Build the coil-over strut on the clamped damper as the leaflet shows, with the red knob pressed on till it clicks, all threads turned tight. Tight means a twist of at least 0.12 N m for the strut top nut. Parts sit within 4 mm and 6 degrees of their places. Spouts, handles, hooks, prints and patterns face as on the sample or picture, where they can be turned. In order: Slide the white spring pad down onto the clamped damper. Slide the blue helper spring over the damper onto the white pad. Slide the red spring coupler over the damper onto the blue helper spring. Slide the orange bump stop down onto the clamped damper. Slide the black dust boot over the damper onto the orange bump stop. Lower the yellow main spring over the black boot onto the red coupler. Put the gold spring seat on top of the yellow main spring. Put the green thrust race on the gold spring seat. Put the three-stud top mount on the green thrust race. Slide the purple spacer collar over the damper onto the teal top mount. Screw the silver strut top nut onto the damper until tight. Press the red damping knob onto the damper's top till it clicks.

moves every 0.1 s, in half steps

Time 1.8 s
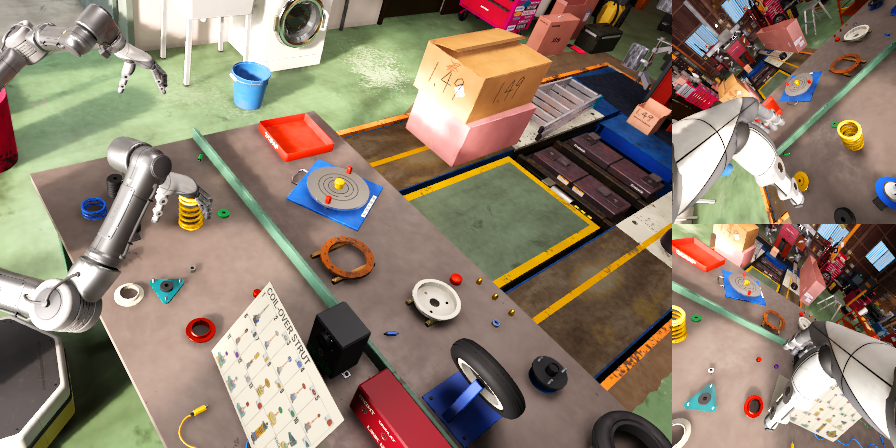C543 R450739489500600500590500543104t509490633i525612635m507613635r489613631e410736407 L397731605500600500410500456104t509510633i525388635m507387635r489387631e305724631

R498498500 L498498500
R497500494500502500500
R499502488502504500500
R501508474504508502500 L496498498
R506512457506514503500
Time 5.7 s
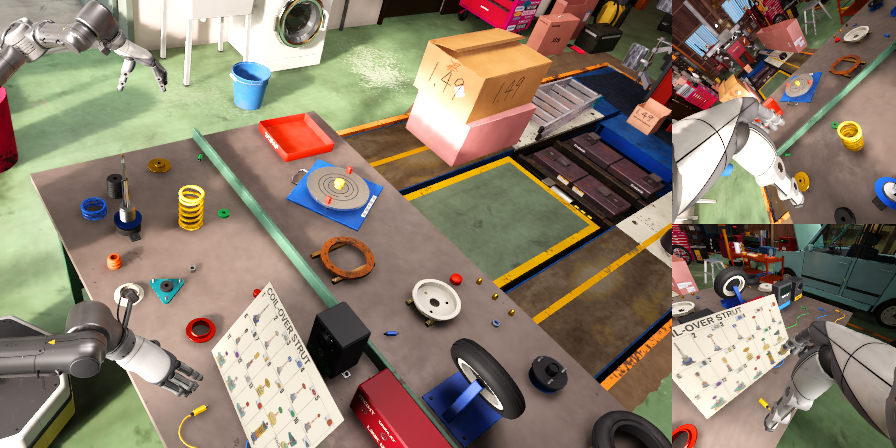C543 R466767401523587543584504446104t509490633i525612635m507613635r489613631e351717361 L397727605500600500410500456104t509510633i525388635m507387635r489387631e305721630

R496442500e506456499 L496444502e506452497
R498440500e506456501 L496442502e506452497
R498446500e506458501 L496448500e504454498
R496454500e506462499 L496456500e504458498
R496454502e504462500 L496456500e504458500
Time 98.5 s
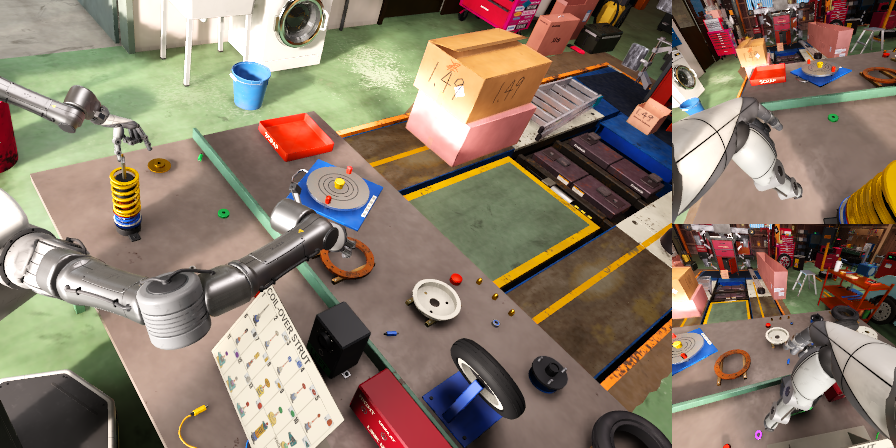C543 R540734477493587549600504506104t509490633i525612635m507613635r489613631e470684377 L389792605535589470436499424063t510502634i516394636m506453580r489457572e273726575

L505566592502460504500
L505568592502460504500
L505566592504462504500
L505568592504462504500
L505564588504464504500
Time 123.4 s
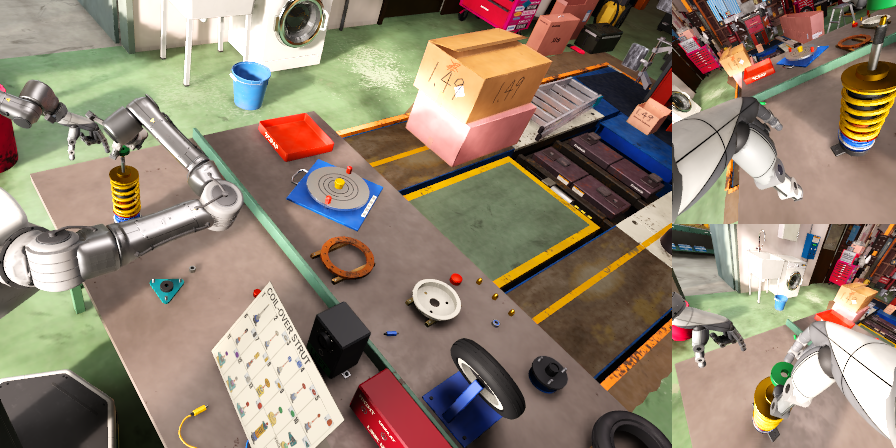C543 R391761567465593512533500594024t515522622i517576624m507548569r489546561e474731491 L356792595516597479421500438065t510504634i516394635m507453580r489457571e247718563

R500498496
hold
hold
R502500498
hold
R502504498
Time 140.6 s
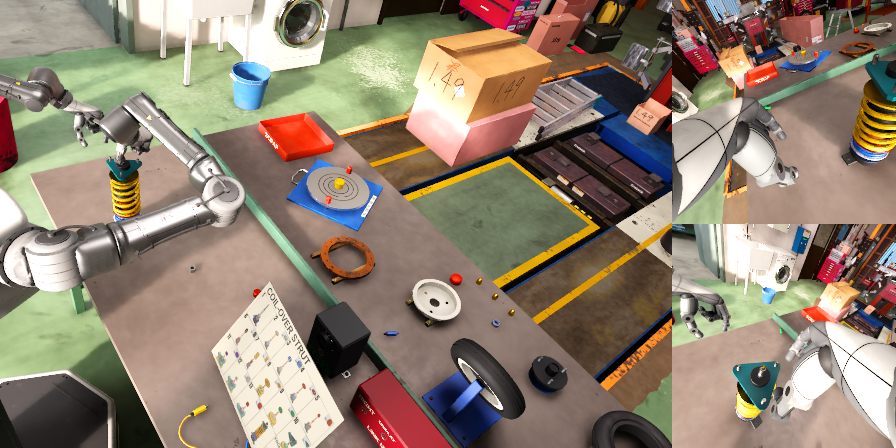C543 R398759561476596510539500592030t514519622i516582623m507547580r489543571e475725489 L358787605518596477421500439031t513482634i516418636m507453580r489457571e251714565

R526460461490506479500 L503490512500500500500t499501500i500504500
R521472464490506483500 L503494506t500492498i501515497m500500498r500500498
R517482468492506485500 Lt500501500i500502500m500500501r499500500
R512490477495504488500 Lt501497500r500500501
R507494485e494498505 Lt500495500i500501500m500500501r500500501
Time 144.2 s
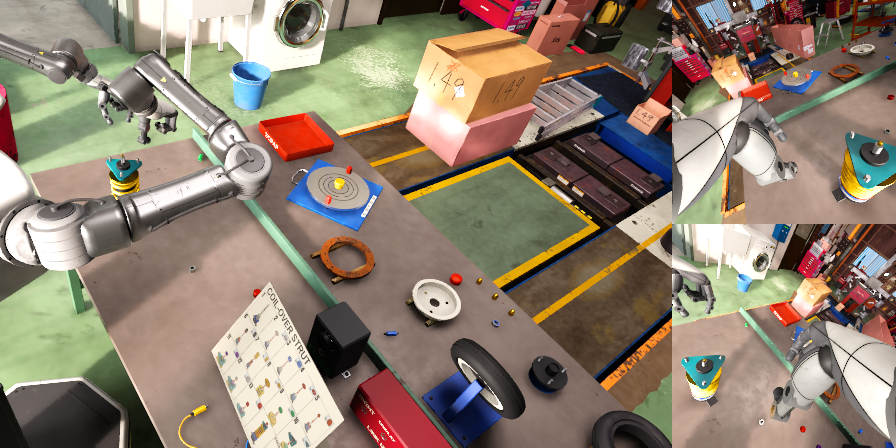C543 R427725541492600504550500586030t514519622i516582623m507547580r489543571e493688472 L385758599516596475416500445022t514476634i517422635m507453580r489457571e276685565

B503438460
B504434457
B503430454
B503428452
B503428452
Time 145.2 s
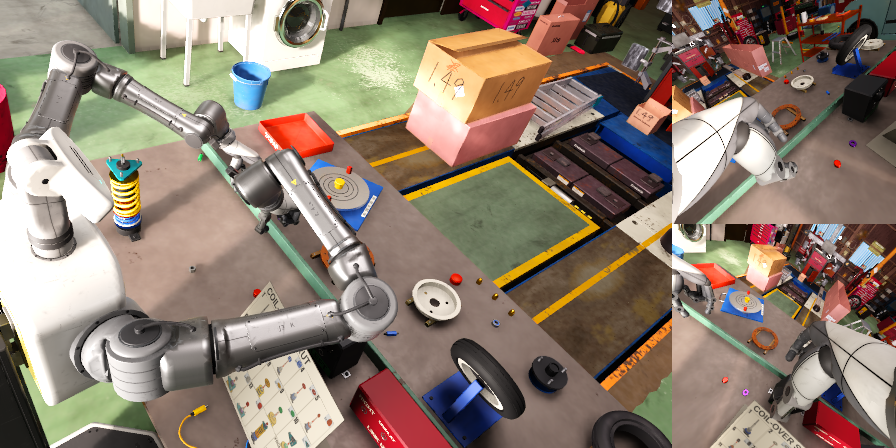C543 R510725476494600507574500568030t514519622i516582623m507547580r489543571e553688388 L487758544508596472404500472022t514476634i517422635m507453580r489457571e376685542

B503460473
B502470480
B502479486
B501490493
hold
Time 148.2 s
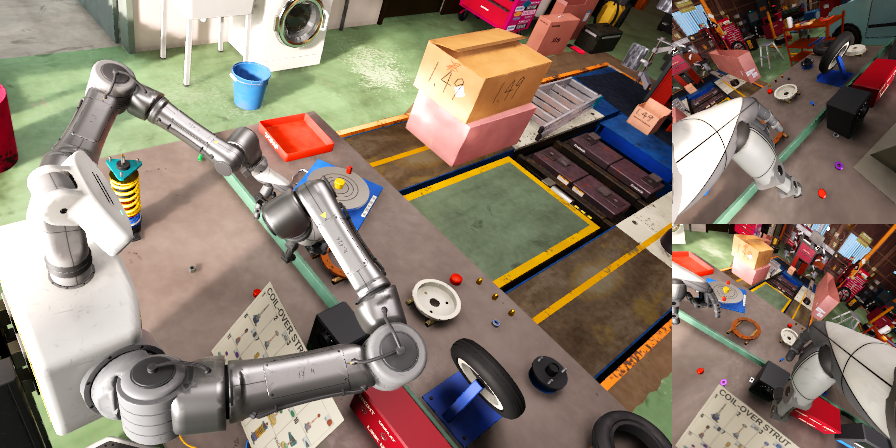C543 R527725456494600507579500562030t514519622i516582623m507547580r489543571e563688368 L511764523506595471402500480057t510500634i517400636m507453580r489457571e398689534

L515572466498500498500t502491497i500511494
L518586458498500498500t502491494i500510491
L518594456498500498500t503490491i500510490
L520598456496500498500t502490491i500509494
L520600456t502490494i500504497
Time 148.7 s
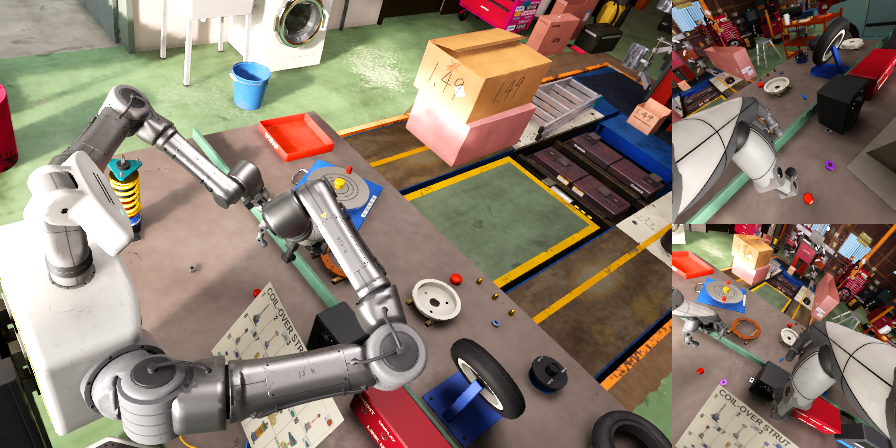C543 R527725456494600507579500562030t514519622i516582623m507547580r489543571e563688368 L516786514506595468402499480032t514484626i517418624m507453580r489457571e405706535

L522600454498500498500t501492497i500504500
L522598454498500498500t500500499i500503500e536590482
L520598454496500498500t500502499
L520596456t500501500
L518590458498500498500t500497500
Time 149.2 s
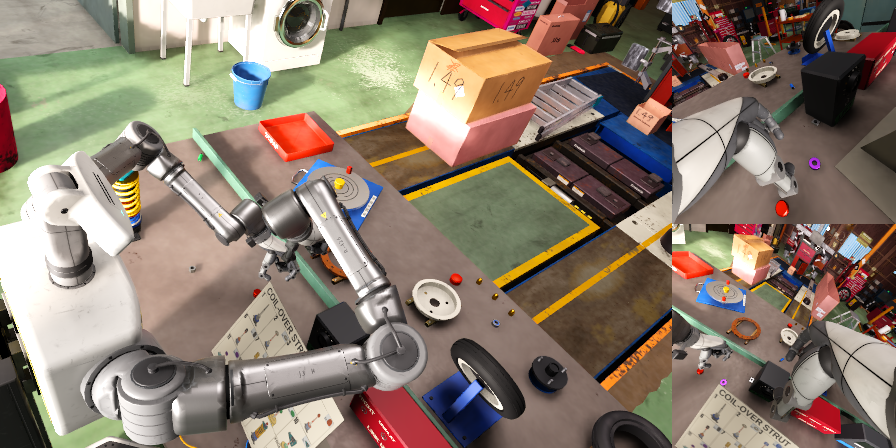C543 R527725456494600507579500562030t514519622i516582623m507547580r489543571e563688368 L521812502506593465402499481027t515480622i517422624m507453580r489457571e413729530

L517580464t500499500
L513566471500500498500t500497499i501504498r500500499
L510550477500500498500t500498500i500500499r500499500
L507530485i500499500r500500501
L503518490r500500501
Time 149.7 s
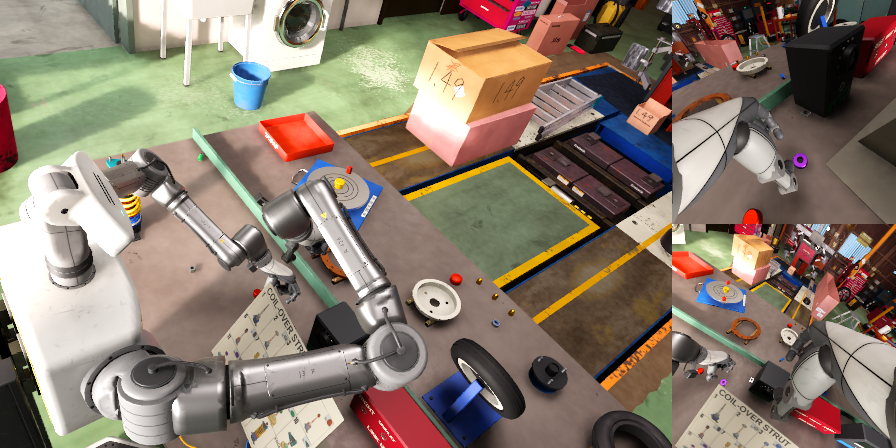C543 R527725456494600507579500562030t514519622i516582623m507547580r489543571e563688368 L525827496506593464402499481022t515477622i517424623m507453580r489456571e417743524

hold
L500502496
hold
hold
hold
L500504496
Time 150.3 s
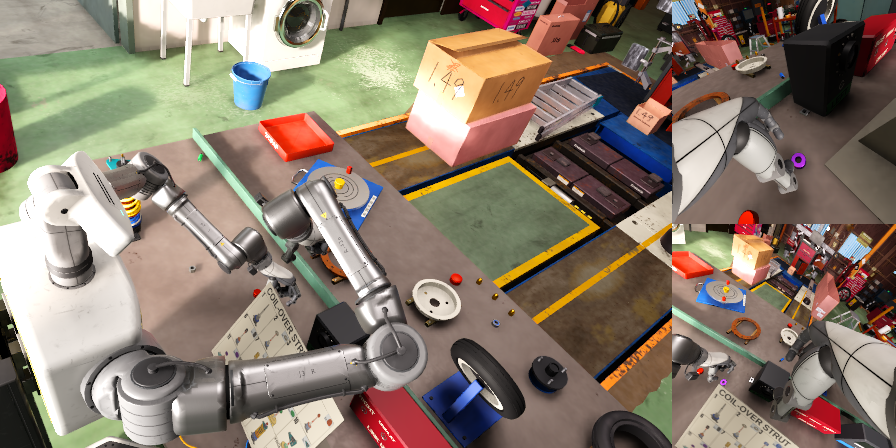C543 R527725456494600507579500562030t514519622i516582623m507547580r489543571e563688368 L525829495507593464402500481023t515476622i517423623m507453580r489456572e417745523

L499514492
L501526486
L502536482
L502542480
L500544482
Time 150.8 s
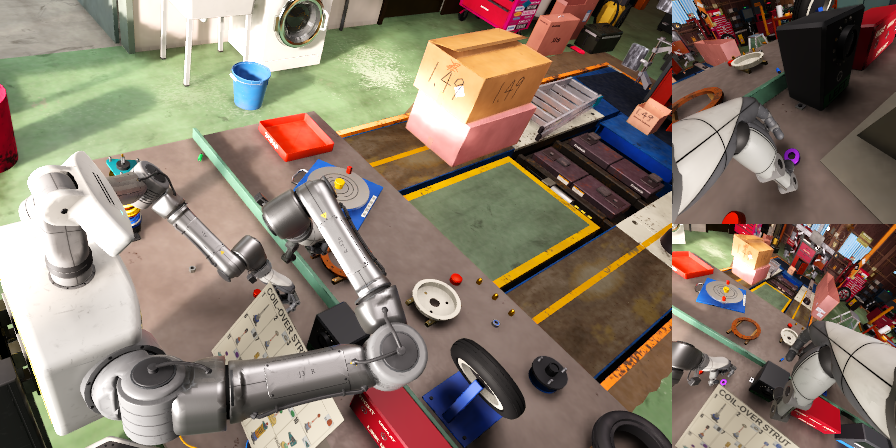C543 R527725456494600507579500562030t514519622i516582623m507547580r489543571e563688368 L526835493507593464402500481023t515476622i517423623m507453580r489456572e419751519

L499536488500500500500
L499524492
L500514496
L500508498
L500502498
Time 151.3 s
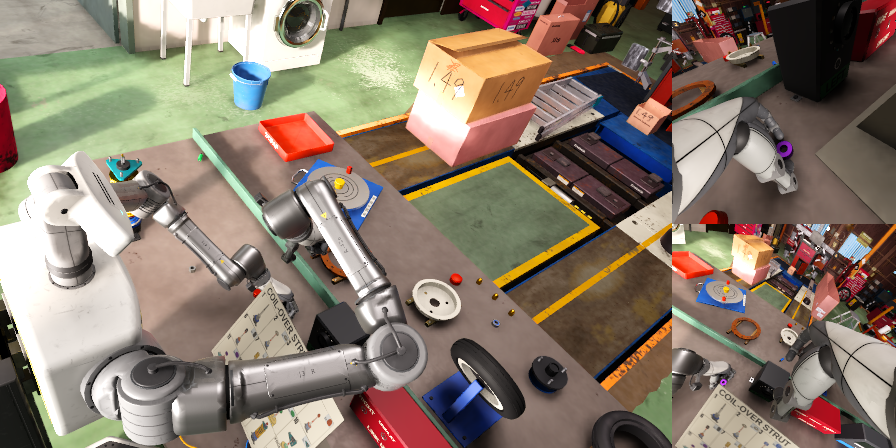C543 R527725456494600507579500562030t514519622i516582623m507547580r489543571e563688368 L526843491507593464402500481023t515476622i517423623m507453580r489456572e420755516

hold
Lt500498500i500502500
Lt501495500i501505500
Lt501491500i501508500
Lt502489500i501510500
L498500496t500499500i500501500
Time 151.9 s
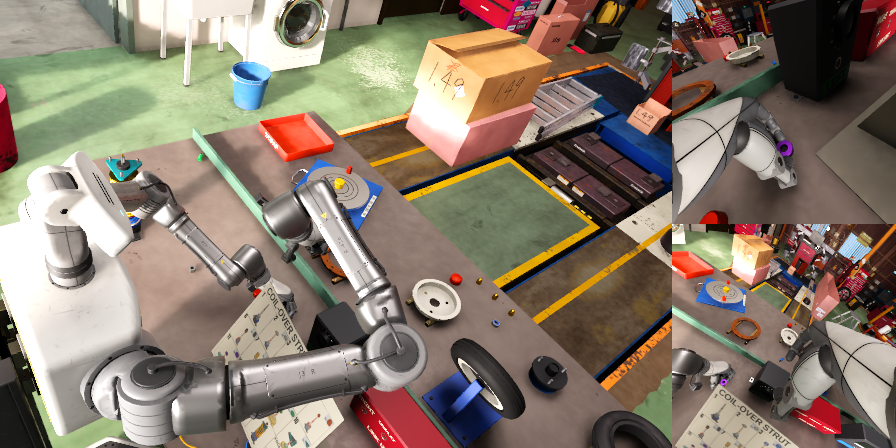C543 R527725456494600507579500562030t514519622i516582623m507547580r489543571e563688368 L526843491507593464402500481014t516471622i518428623m507453580r489456572e420755516

Lt500497499i501504498m500500498r500500498
Lt500494498i501508497m500500496r500500497
Lt500492498i501509497r500500497
Lt500491498i501509497m500500497r500500497
Lt500491498m500500497r500500497
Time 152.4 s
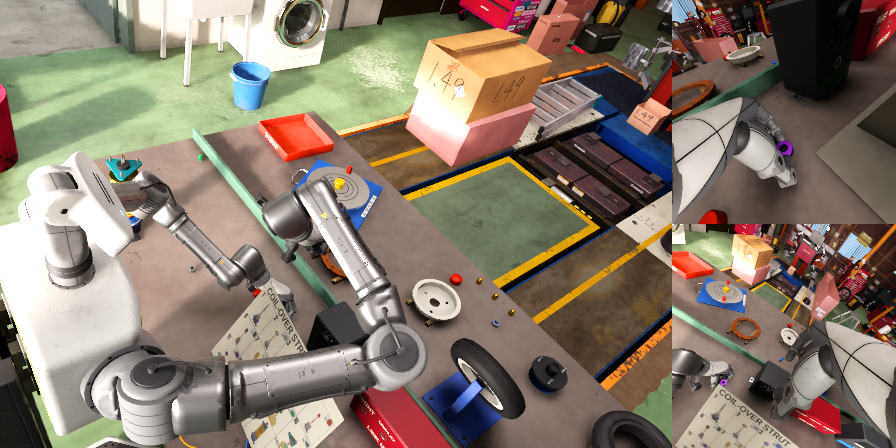C543 R527725456494600507579500562030t514519622i516582623m507547580r489543571e563688368 L526843491507593464402500481012t516469621i518430623m507453576r489456568e420755516

Lt500491498m500500497r500500497
Lt500494499i501505499m500500497r500500497
Lt500497500i501503500m500500497r500499497
Lm500500497r500499497
L496494498t500495499i500504499m500499497
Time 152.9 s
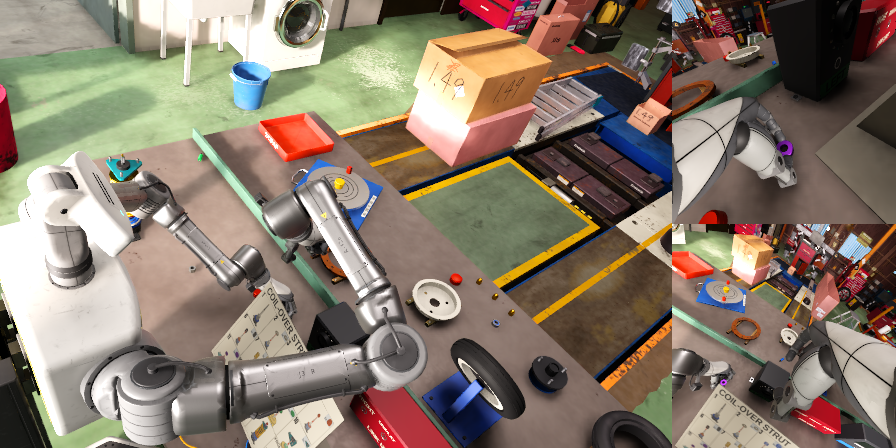C543 R527725456494600507579500562030t514519622i516582623m507547580r489543571e563688368 L526843491507593464402500481012t516470622i518430623m507453571r489456564e420755516

L494484501t500494499i500506498r500499498
L486470505500498500500t500495499i500505498m500499498r500499498
L479456510500496500500t500496499i501504498m500500499
L467442515500494500500t500496499m500500501r500499500
L458430522500492500500t500496499r500500501e451458533
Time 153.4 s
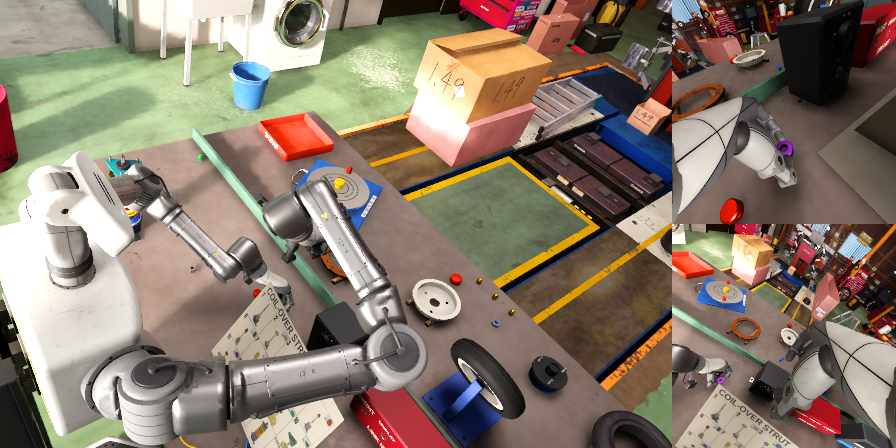C543 R528725456494600507579500562030t514519622i516582623m507547580r489543571e563688368 L523836493507593464402500479013t516470622i518430623m507452568r489454561e413752520

L446420527500490500500t500495499i501505499e441448536
L441414530500490500500t500494498i501506498m500500499r500500499
L437412534498490500500t500493498i501507498
L433412535498488500500t500492498i501508497r500499499
L431414537498488500500t500491498i501509497m500500499
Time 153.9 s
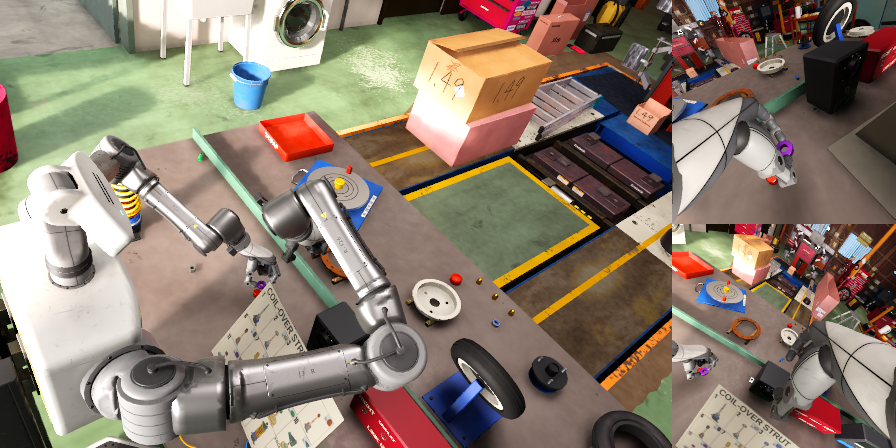C543 R527725456494600507579500562030t514519622i516582623m507547580r489543571e563688368 L507813502512593465405500469012t516469622i518430623m507452569r489454561e394737528

L431416537500488500500t500491498
L431418539500488500500t500490498i501510497
L427420537500488502500t501490497r500500499
L426422539498488502500t501490497i502510496
L424424540498488500500t501491497
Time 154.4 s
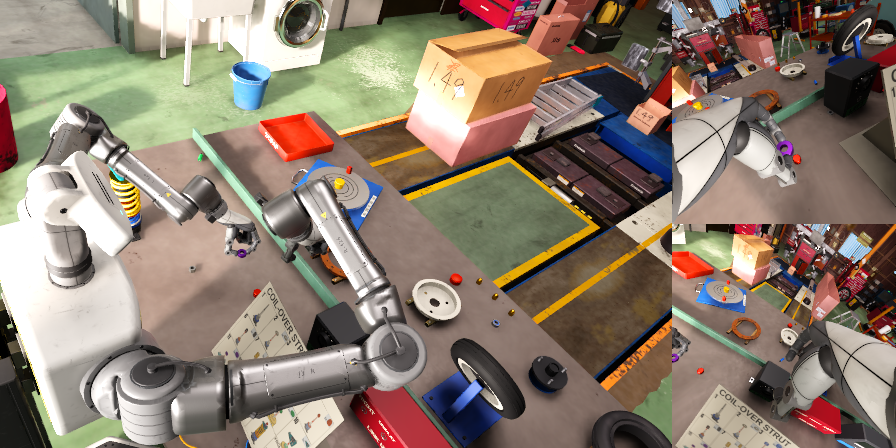C543 R527725456494600507579500562030t514519622i516582623m507547580r489543571e563688368 L489793513515593467409500458012t517469622i518430624m507452568r489453560e374718530

L424426542500488500500t500491498
L420430542500486500500t500491498
L418432544500486500500t500491498
L416438544498486500500t500490497
L414442545498486500500t500490497
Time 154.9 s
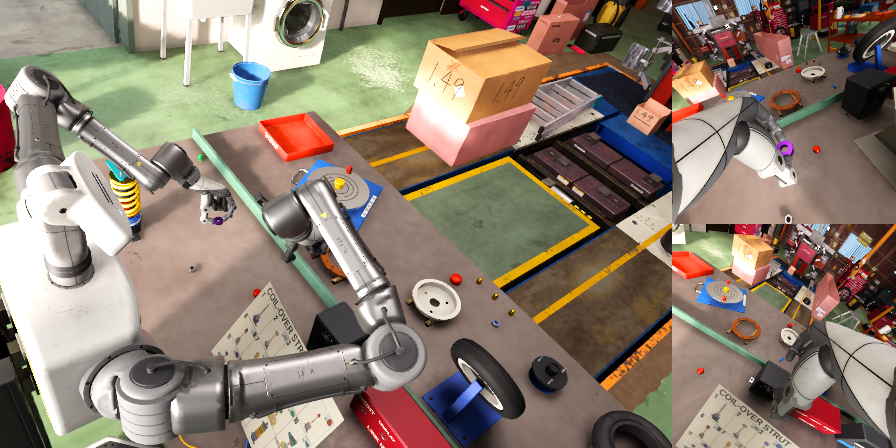C543 R527725456494600507579500562030t514519622i516582623m507547580r489543571e563688368 L469775525520593469415501448012t516469622i518431623m507452568r489453560e355693524

L410448547500486502500t500490497
L410452547500486502500t500490497
L406456545500486500500t500490497
L404462546500486500500t500490497
L402468548500486500500t500490497
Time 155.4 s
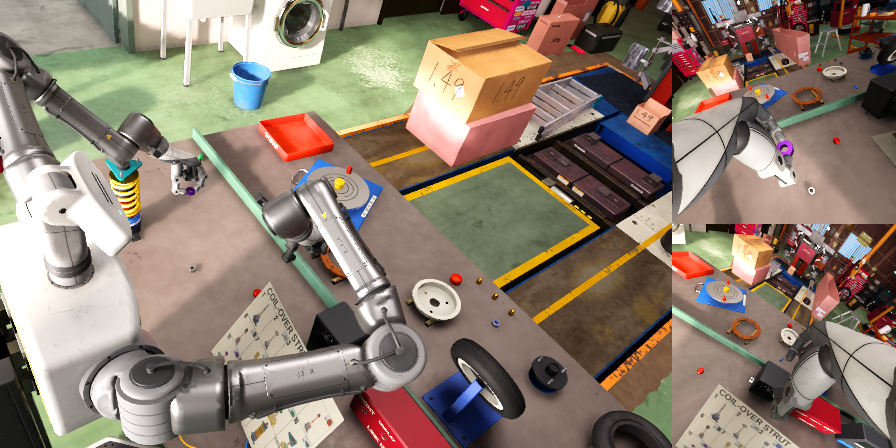C543 R527725456494600507579500562030t514519622i516582623m507547580r489543571e563688368 L445763538524593471422500437012t517469622i518431623m507452568r489453560e345668510

L402476548500484500500t500490498
L400480546500484502500t500492498i501508497
L398486546500484502500t500493498i501507497e509446469
L398492546500486502500t500496499i500504499
L400496546500484500500t500495499m500500501r500500501
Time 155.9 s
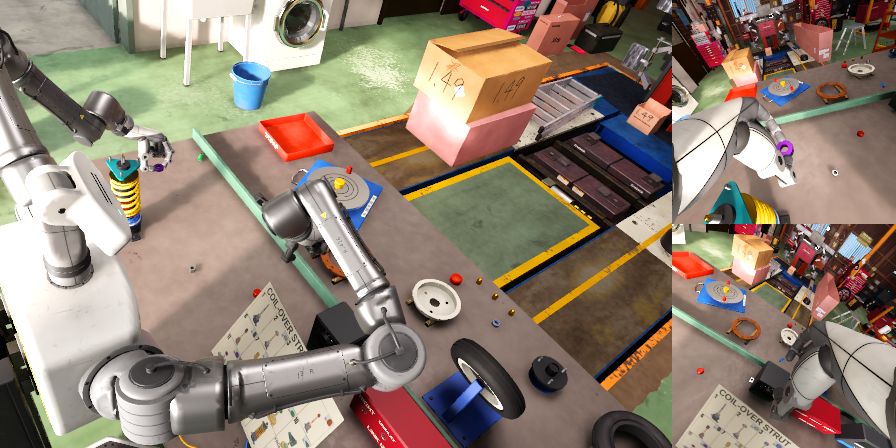C543 R527725456494600507579500562030t514519622i516582623m507547580r489543571e563688368 L420758552527593475432500427012t516469622i518430623m507452568r489453560e344653499

L400500546500484500500t500494499i501506498
L406502543500486500500t500493498i501507497
L415504538500486502500t500492498i501508497m500500499
L431506531500488502500t500491497i501509496
L446504523500492500500t500492498i501508497r500500499
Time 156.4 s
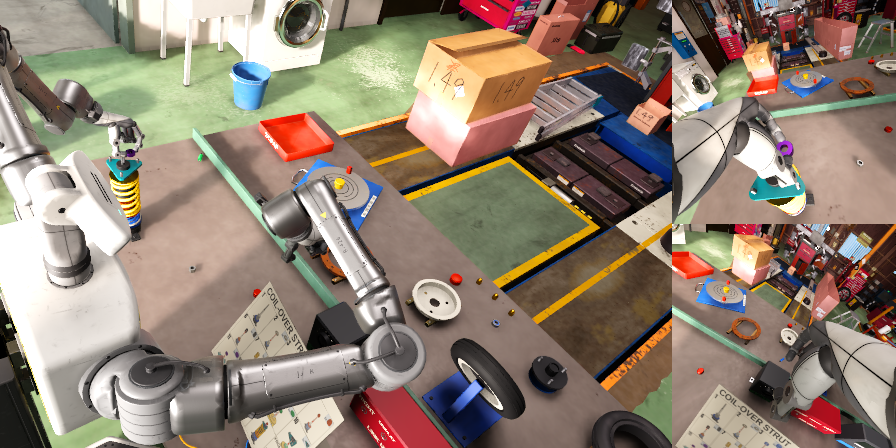C543 R527725456494600507579500562030t514519622i516582623m507547580r489543571e563688368 L399759563530593478441500419012t516469622i518430623m507452568r489453561e345650498

L465502513502494500500t500495499i501505498
L479502508502496502500t500496500i501504499m500500501r500500501
L490500501t500496499m500500502
Lt500495499r500501502
Lt500495498
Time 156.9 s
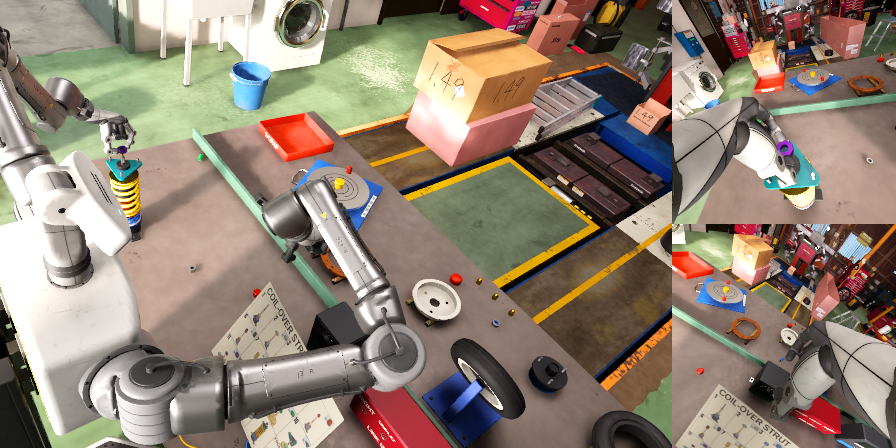C543 R527725456494600507579500562030t514519622i516582623m507547580r489543571e563688368 L392760566531593479444500417013t516470622i518430624m507452569r489454562e345651499

hold
hold
L500498498
L498500498
L498502498
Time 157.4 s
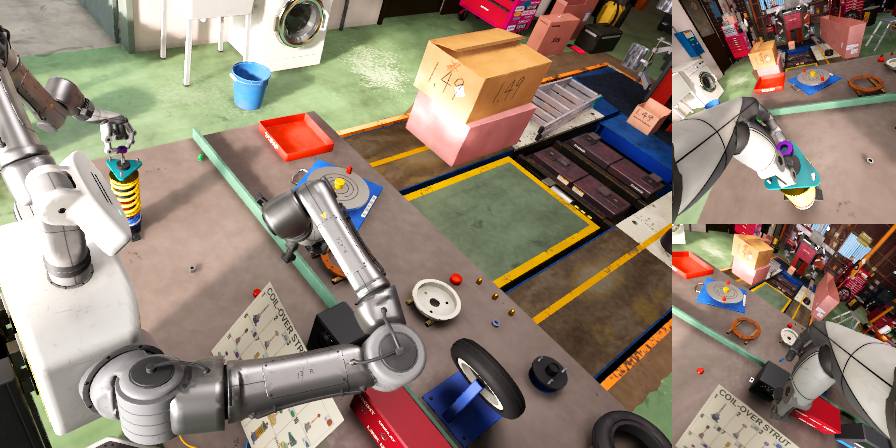C543 R527725456494600507579500562030t514519622i516582623m507547580r489543571e563688368 L392760566531593479444500417013t516469622i518430624m507452570r489454562e345651499

L498506498
L498510498
L500512496
L500514496
L500516496
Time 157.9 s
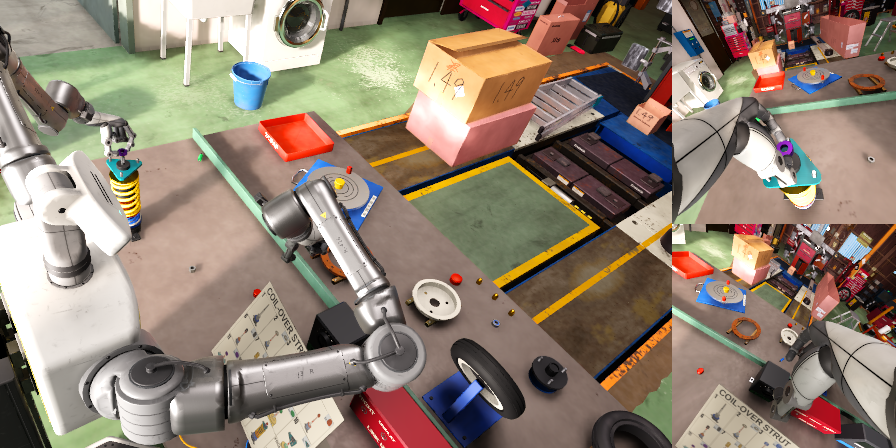C543 R527725456494600507579500562030t514519622i516582623m507547580r489543571e563688368 L392763567531593479444500417013t516469622i518430624m507452570r489454562e345653500

L500518496
L500520496
L500522498
L500524498
L500522496
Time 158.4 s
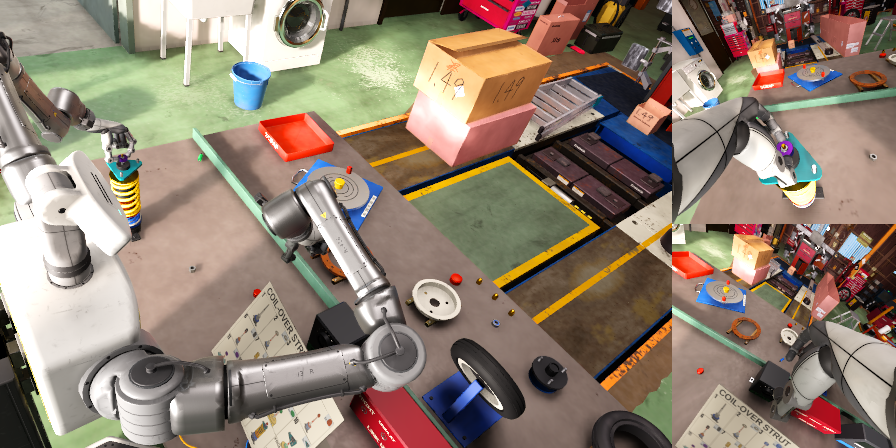C543 R527725456494600507579500562030t514519622i516582623m507547580r489543571e563688368 L392770567531593479444500417013t516470622i518430624m507452570r489454562e344657503

L500518496
L498510496
L500504496t500497500i500504499
L500500496t500499500i500501500
Lt500501500i500499500
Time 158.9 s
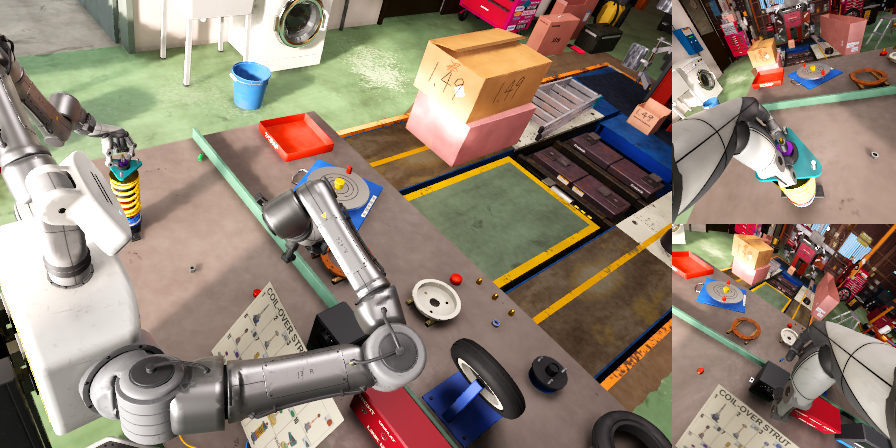C543 R527725456494600507579500562030t514519622i516582623m507547580r489543571e563688368 L392773567531593479444500417013t516470622i518430624m507452570r489454562e343659504

hold
Lt500501500i500499500
Li500499500
Lt500501500i500498500
L500494496t499505500i499494500
L500490496t499506500i499492500m500501505r500501504
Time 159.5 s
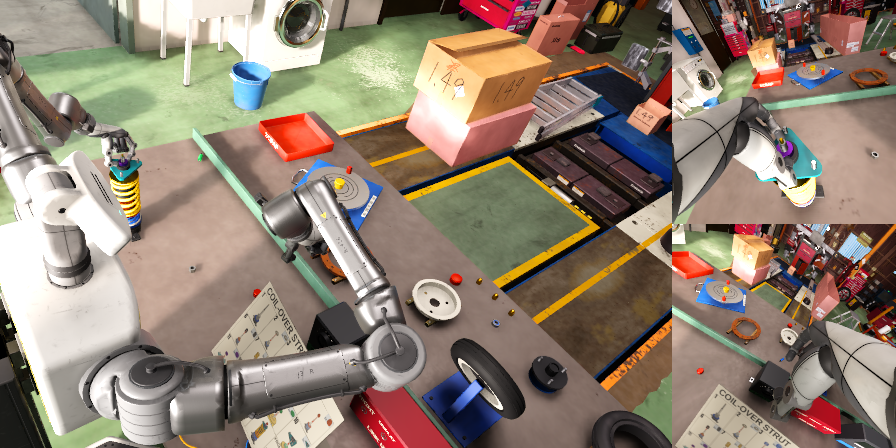C543 R527725456494600507579500562030t514519622i516582623m507547580r489543571e563688368 L392773567531593479444500417016t516472622i518428624m507452570r489454562e343659504

Lt499504500i499495500m500500506r500501506
Lm500500507r500502507
Li500501500m499500506r500501505
Lr500501503
L500496498r500500502
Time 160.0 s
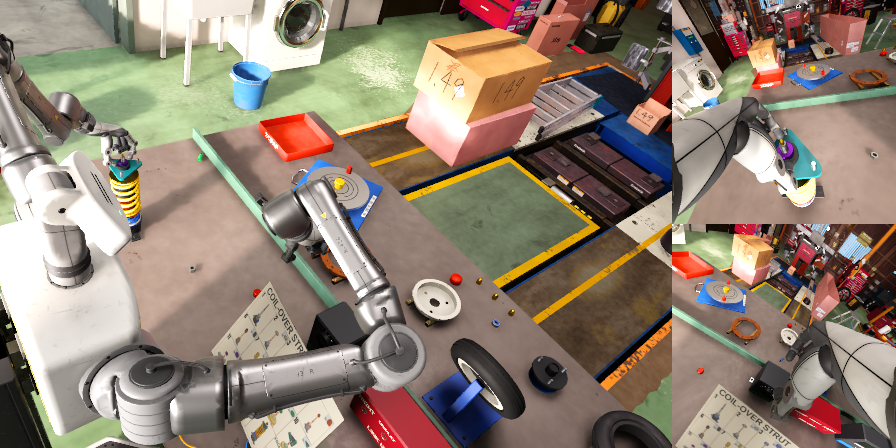C543 R527725456494600507579500562030t514519622i516582623m507547580r489543571e563688368 L392772567530593479444500417023t515477622i517422624m507453578r489457570e344659503

L498488498
L494478501m500500501
L490462503
L486446505
L484438506
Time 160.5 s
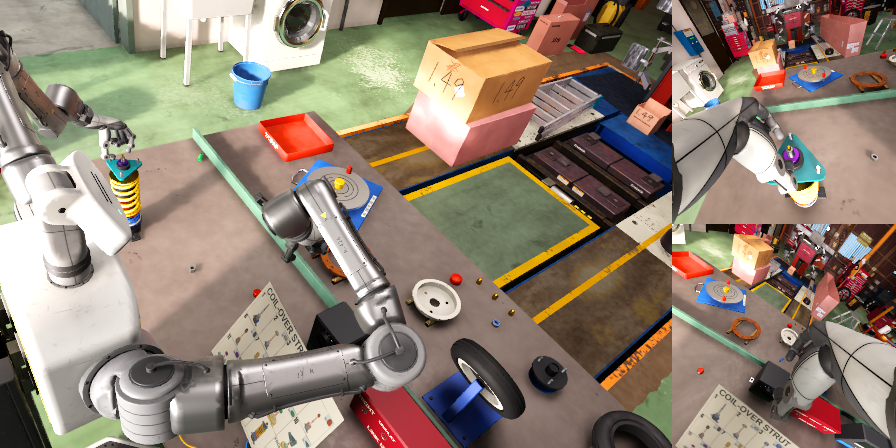C543 R527725456494600507579500562030t514519622i516582623m507547580r489543571e563688368 L390766568530593479444500417023t515477622i517422624m506453580r489457571e345654501

L484440506
L488454503
L492470501
L496486498
L498494498
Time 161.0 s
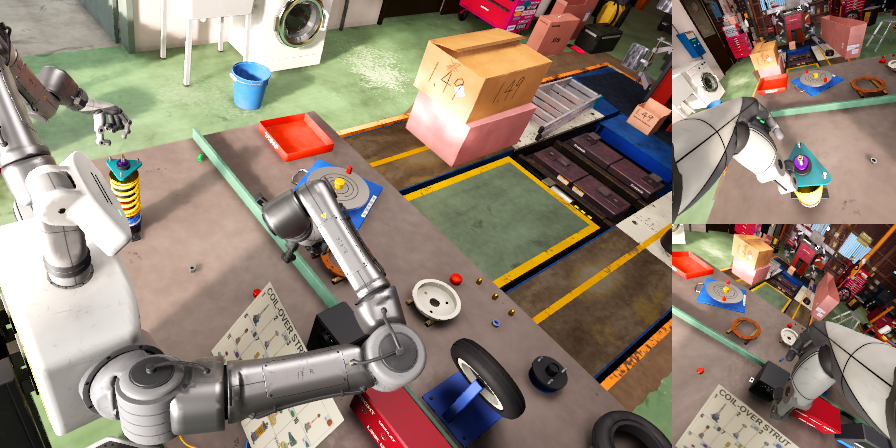C543 R527725456494600507579500562030t514519622i516582623m507547580r489543571e563688368 L387755569530593480444500417023t515477622i517422624m506453580r489457571e347648498

hold
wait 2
Lt499502503i499496504
Lt497511509i498485510
Lt495524512i499473511
L500498496t495528508i500473506
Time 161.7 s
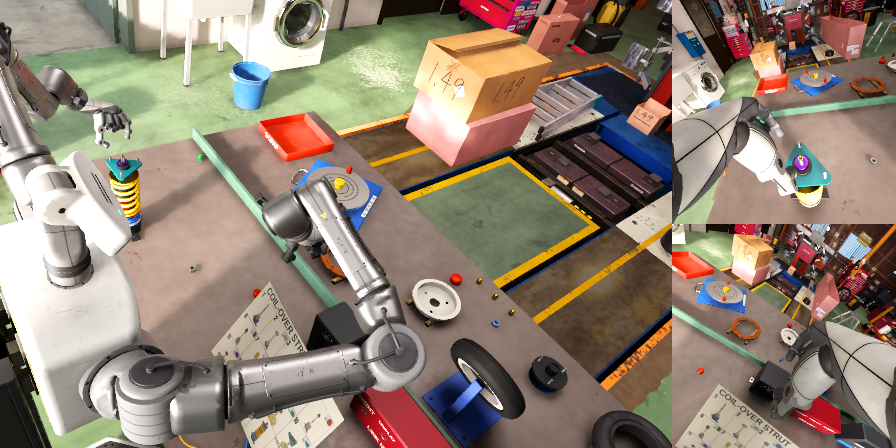C543 R527725456494600507579500562030t514519622i516582623m507547580r489543571e563688368 L387755570531593479444500417042t513487631i515406634m506453580r489457571e347648498

Lt496522502i501485501
Li501493498
Lt499505499
Li500497499
hold
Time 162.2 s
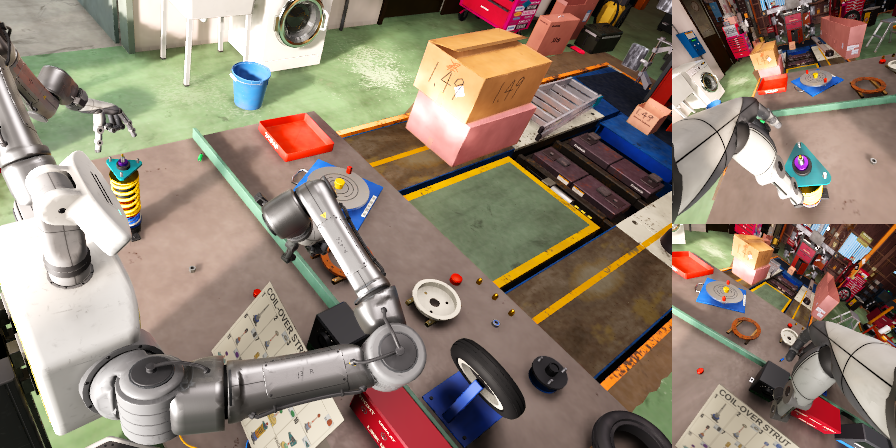C543 R527725456494600507579500562030t514519622i516582623m507547580r489543571e563688368 L387755570531593479444500417074t509510633i516388634m506453580r489457571e347648498

hold
L508498495t500498501i500507502
L517498492502502502500t501495501i500511501
L535502487502506504500t501492501i500513501
L551506483505508508500t502491500i500511500
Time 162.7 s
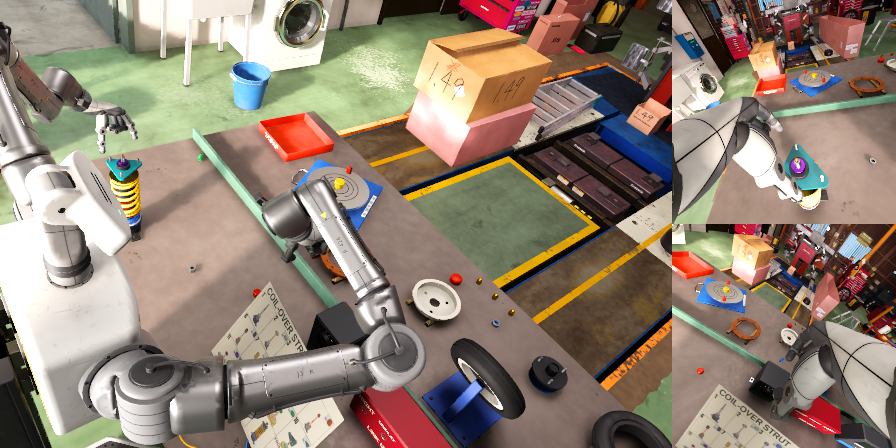C543 R527725456494600507579500562030t514519622i516582623m507547580r489543571e563688368 L391755569529594480442500418063t509505634i516399635m506453580r489457571e347648498

L570514477507510509500t502490500i500510500
L586520471509512511500t502490500i500511500
L595532467511514511500t502490500i500511500
L593540465511514511500t502490500i500511500
L581544466509514509500t502490500i500511500
